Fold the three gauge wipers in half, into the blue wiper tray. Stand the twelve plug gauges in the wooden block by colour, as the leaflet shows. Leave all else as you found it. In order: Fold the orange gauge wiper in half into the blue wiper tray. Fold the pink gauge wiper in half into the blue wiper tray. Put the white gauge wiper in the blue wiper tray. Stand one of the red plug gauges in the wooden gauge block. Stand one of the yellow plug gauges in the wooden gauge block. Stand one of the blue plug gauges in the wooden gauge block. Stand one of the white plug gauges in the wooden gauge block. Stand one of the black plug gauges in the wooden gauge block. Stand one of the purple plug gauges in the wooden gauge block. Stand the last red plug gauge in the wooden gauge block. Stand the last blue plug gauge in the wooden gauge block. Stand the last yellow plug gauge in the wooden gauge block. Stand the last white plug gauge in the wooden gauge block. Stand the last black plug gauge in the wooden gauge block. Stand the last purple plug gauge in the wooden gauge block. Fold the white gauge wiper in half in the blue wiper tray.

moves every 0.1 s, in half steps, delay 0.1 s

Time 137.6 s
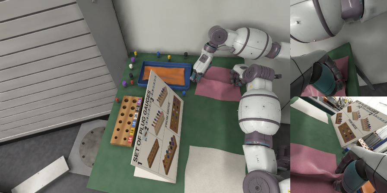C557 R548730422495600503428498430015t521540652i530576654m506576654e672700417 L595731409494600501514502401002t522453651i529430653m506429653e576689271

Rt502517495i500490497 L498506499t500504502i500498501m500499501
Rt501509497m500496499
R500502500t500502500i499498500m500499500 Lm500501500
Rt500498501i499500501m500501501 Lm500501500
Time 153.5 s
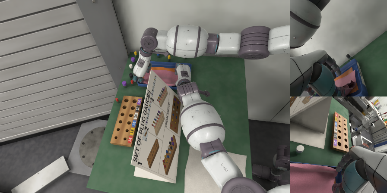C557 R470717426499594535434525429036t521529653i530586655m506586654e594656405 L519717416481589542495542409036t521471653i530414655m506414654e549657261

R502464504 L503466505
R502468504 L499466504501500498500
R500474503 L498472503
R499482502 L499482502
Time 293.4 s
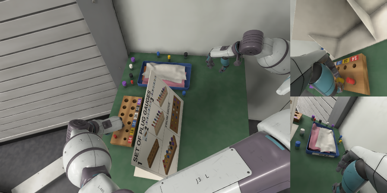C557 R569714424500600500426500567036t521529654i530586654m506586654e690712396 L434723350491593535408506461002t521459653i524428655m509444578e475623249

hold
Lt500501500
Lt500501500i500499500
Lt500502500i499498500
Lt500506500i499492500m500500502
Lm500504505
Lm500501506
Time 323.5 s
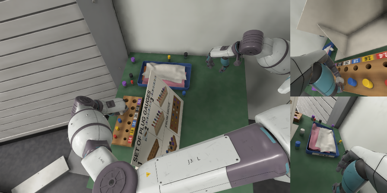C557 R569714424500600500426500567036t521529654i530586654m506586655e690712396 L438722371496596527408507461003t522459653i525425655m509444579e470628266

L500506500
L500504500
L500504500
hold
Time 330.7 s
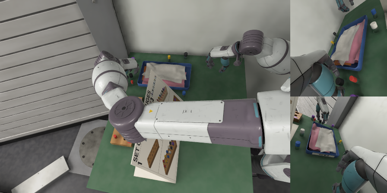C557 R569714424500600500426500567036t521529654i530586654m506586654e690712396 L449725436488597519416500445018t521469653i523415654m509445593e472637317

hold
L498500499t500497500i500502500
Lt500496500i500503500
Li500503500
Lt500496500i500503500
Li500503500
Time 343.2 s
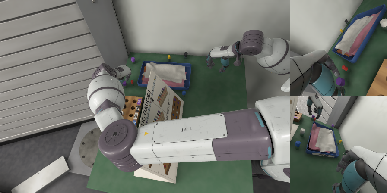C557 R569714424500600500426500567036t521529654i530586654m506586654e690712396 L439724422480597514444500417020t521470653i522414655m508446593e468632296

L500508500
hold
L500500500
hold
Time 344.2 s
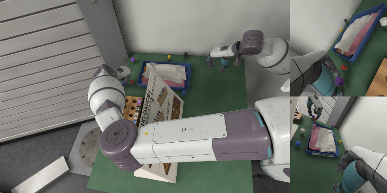C557 R569714424500600500426500567036t521529654i530586654m506586654e690712396 L439725422480597514444500417013t521466653i523418655m508446593e469633296

Lt500496500i501505500
Lt500496500i500505500
Lt500501500i500505500
Lt500497499i500504499
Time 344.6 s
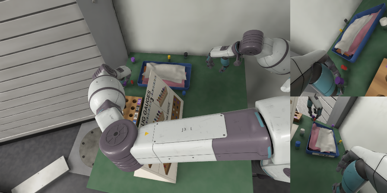C557 R569714424500600500426500567036t521529654i530586654m506586654e690712396 L439725422480597514444500417009t521463653i523422655m508446593e469633296

Lt501487496i502511496m500500497
Lt502478493i503518493m501500496
Lt502476493i503520493
Lm500500496
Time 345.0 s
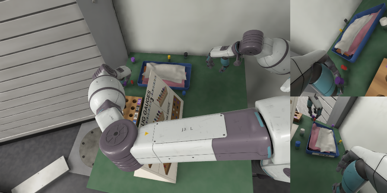C557 R569714424500600500426500567036t521529654i530586654m506586654e690712396 L439725422480597513444500417006t521462653i524424654m509446589e469633296

Lm500500496
Lt503479493i504521492m500500496
Lm500500496
hold
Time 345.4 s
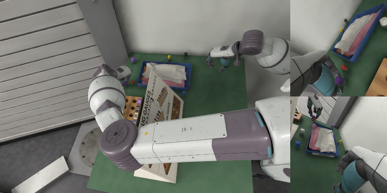C557 R569714424500600500426500567036t521529654i530586654m506586654e690712396 L439725422480597514444500417006t521461653i524423654m509446585e469633296

Lm500500496
hold
hold
L501490498m500499498e497486498
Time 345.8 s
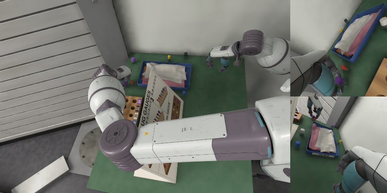C557 R569714424500600500426500567036t521529654i530586654m506586654e690712396 L439725422480597514444500417006t521461653i525424654m509446581e469633296

L500478497
L498462493500502500500
L501458486500506500500
L502458471500514500500
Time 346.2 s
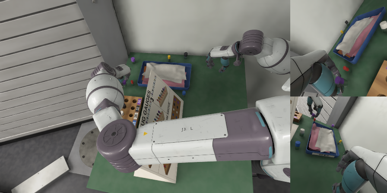C557 R569714424500600500426500567036t521529654i530586654m506586654e690712396 L439719420480597514443500418006t521461653i525424654m509445579e468629293

L504464457501524498500
L504476447501530498500
L505486445501532496500
L505494445501532496500e500498474
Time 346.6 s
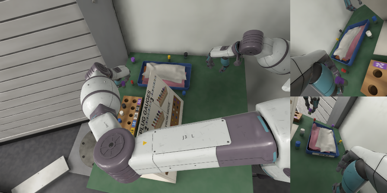C557 R569714424500600500426500567036t521529654i530586654m506586654e690712396 L440713410484597518428501430006t521461653i525424654m509445579e468628286

L506498444500532497500e500496477
L508504442500532497500e502500478
L508504445500532497500e502502481
L507512449500526497500e503504487
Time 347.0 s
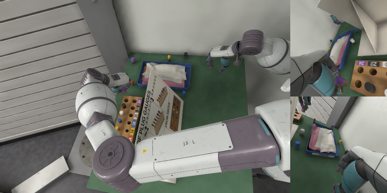C557 R568714424500600500426500567036t521529654i530586654m506586654e690712396 L441713401489597522416503446006t521461653i525424654m509445579e468628282

L505516458500520497500
L502516476498512499500t504479493
L503522490
L501514498
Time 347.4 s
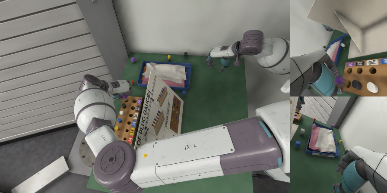C557 R569714424500600500426500567036t521529654i530586654m506586654e690711396 L443717393492597523410503456006t521461653i525424654m509445579e469629279

L500502500
hold
hold
hold
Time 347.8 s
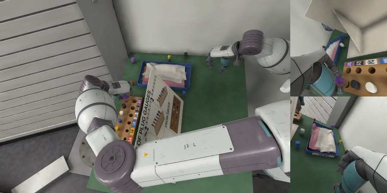C557 R569714424500600500426500567036t521529654i530586654m506586654e690711396 L443718393492597523410503456006t522461653i525424654m509445579e469630280

L498500499
L498502499
L498504499
L500504500
L500504500
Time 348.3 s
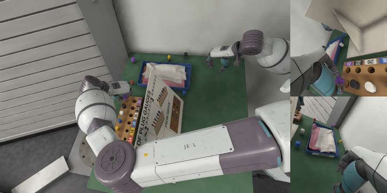C557 R569714424500600500426500567036t521529654i530586654m506586654e690711396 L443718393492597523410503456006t522461653i525424654m509445579e469630280

hold
L500502500
L500502500
hold
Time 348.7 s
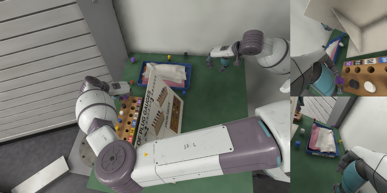C557 R569714424500600500426500567036t521529654i530586654m506586654e690711396 L443719393492597523410503456006t522461653i525424654m509445579e469630280

L500502500
L500502500
L500504500
L498504499
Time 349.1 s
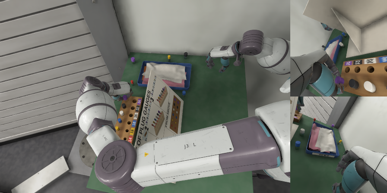C557 R569714424500600500426500567036t521529654i530586654m506586654e690711396 L443719393492597523410503456006t522461653i525424654m509445579e469631280

L498506499
L500508500
L501510498
L501508498
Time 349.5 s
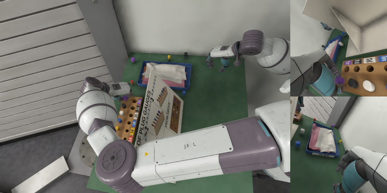C557 R569714424500600500426500567036t521529654i530586654m506586654e690711396 L442721393492597523410503456006t522461653i525424654m509445579e469631280

L500508500
L500508500
L500506500
L500504500
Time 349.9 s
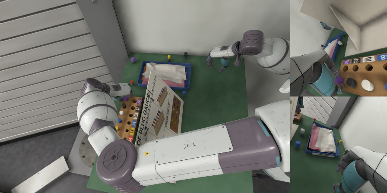C557 R569714424500600500426500567036t521529654i530586654m506586654e690711396 L442723393492597523410503456006t522461653i525423654m509445579e469632281

Lt505479493
L501504498
hold
L500504500
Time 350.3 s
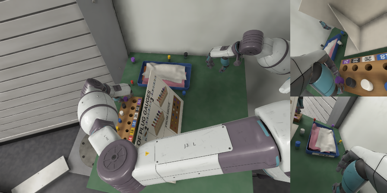C557 R569714424500600500426500567036t521529654i530586654m506586654e690711396 L442723393492597523410503456006t522461653i525423654m509445579e469633281

L500500500
hold
hold
hold
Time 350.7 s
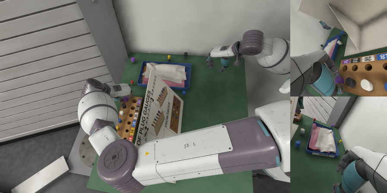C557 R569714424500600500426500567036t521529654i530586654m506586654e690711396 L443724393492597523410503456006t522461653i525423654m509445579e469633281

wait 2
Lt503485496i502515496
Lt501496499i501504499
Lt500501500i500499500
hold
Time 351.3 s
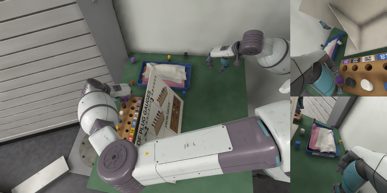C557 R569714424500600500426500567036t521529654i530586654m506586654e690711396 L442723393492597523410503456007t523461653i525423655m509445579e469633281

Lt500501500
Lt500501500i500500499
Lt500503500i499497500
Lt500506500i499495500m500501505
Li499494500m500500507
Lt500503500i499497500m500500507
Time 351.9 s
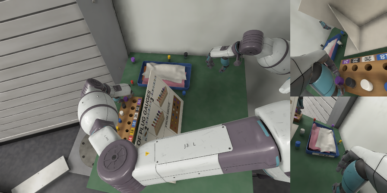C557 R569714424500600500426500567036t521529654i530586654m506586654e690711396 L443724393492597523410503456015t522467653i524417655m509445582e469633281

Lt499501500m500500508
Lm500500506
L500498500m500501504
L500492500m500500502
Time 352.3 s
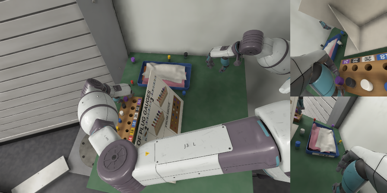C557 R569714424500600500426500567036t521529654i530586654m506586654e690711396 L443723393492597523410503456018t521469653i523415655m509445591e469633281

L500482500m500500502
L500472500
L500466500
L498470499
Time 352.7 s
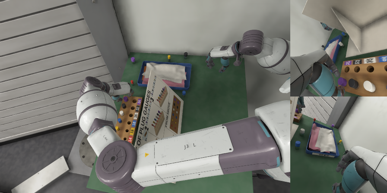C557 R569714424500600500426500567036t521529654i530586654m506586654e690711396 L443719393492597523410503456018t521469653i523415655m509446593e469631280

L498476499
L500486500
hold
hold
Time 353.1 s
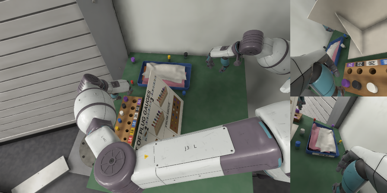C557 R569714424500600500426500567036t521529654i530586654m506586654e690711396 L442715393492597523410503456018t521469653i523415655m509446593e469629279

L500500503i499499500
L503496512500494500500t500497500i500503500
L507490523499486502500t500498500i500502500
L510486536498478503500t501491498i501509498m500500497
L512488543498474503500t500499500i500501500m499500500e495486506
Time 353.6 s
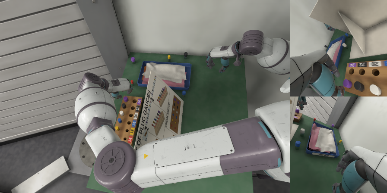C557 R569714424500600500426500567036t521529654i530586654m506586654e690711396 L443714395491597522412503452015t521467653i523417655m509446593e469629279

L514492550499468502500t500498500i500503500e495488509
L514496550499466502500t500491498i501509498m500500498e497490510
L513498548500464500500t500501501i500499501m500500501
L512504546500464500500t500496499i500504499m500500499
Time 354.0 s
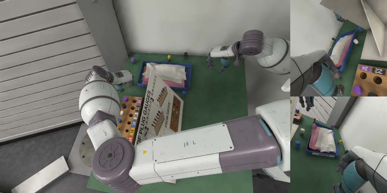C557 R569714424500600500426500567036t521529654i530586654m506586654e690711396 L446712406485597517426500432004t522460652i524425653m508446591e468626282

L512510543500464500500t500506502i499493502m500500502
L513508541500464500500
L513510541500464500500
L513512541500466500500e496486525
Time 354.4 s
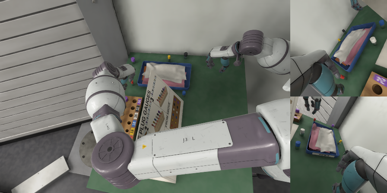C557 R569714424500600500426500567036t521529654i530586654m506586654e690711396 L447713414482598512444500417010t522464653i523420655m508446592e467626285

L513514538500470500500e496486525
L509516533502474501500e497492523
L508524522502484501500e501502518
L504524511
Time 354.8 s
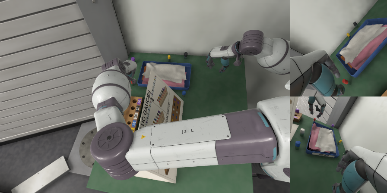C557 R569714424500600500426500567036t521529654i530586654m506586654e690712396 L450717423480598507465500406012t522465653i523419655m508446593e467624291

L503516502
hold
hold
hold
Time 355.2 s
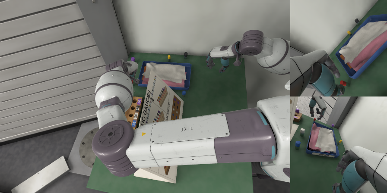C557 R569714424500600500426500567036t521529654i530586654m506586654e690711396 L451719423480598508466500406012t522465653i523419655m508446593e467625292

hold
L499504502498500499500
L496508502
L496512502
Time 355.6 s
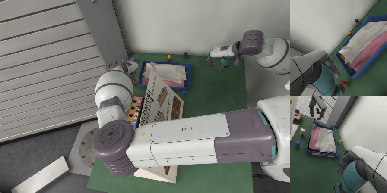C557 R569714424500600500426500567036t521529654i530586654m506586654e690711396 L450720423481598507466500406012t522465653i523419655m508446593e467625293

L497512500
L500512500
L501512498
L501512498
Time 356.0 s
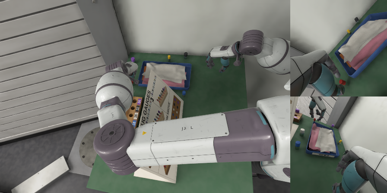C557 R569714424500600500426500567036t521529654i530586654m506586654e690711396 L450722424481598507466500406012t522465653i523419655m508446593e467626293

L500512500
L500512500
L500510500
L500506500
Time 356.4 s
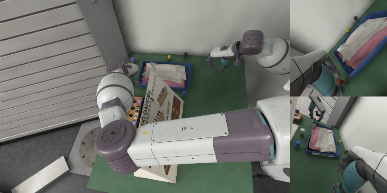C557 R569714424500600500426500567036t521529654i530586654m506586655e690711396 L450725423481598507466500406012t522465653i523419655m508446593e468628294

hold
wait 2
Lt500495500i501505500
Lt500493500i501507500
hold
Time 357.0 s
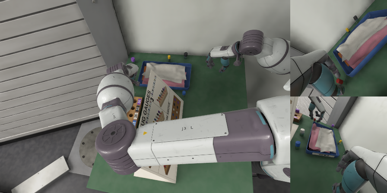C557 R569714424500600500426500567036t521529654i530586654m506586654e690711396 L450725423481598507466500406011t522464654i523419655m508446593e468628294

Lt499494500i500507500
Lt499495500i500506500
Lt500500499
Lt501491497i501509497m500500499
